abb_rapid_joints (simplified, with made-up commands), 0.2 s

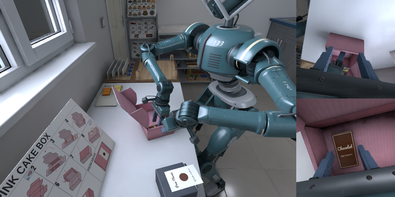R joints 83 4 -105 92 -110 75 -88, 423 58 43, 21 0 -98, 1 -100 0, 56. L joints 69 67 -78 110 -72 64 -56, 416 202 128, 0 -58 -82, 100 0 0, 57. Torso joints 344. Base. Camera 675 696 641, -26 -80 -54, -94 34 -4
T_ROB_R: MoveAbsJ [83.2,3.9,-105.0,91.7,-110.0,75.1,-87.7], v10, fine, tool0;
T_ROB_R: g_MoveTo 56.0;
T_ROB_L: MoveAbsJ [68.7,67.2,-77.6,109.8,-71.6,63.6,-55.8], v10, fine, tool0;
T_ROB_L: g_MoveTo 56.8;
Set_torso [344.3];
Set_base [0.0,0.0,0.0];

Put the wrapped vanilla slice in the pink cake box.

T_ROB_R: MoveAbsJ [88.0,6.8,-101.4,96.5,-105.7,78.9,-87.9], v300, fine, tool0;
T_ROB_L: MoveAbsJ [68.7,67.2,-77.6,109.8,-71.7,63.6,-55.8], v10, fine, tool0;
Set_base [0.1,-0.1,0.0];
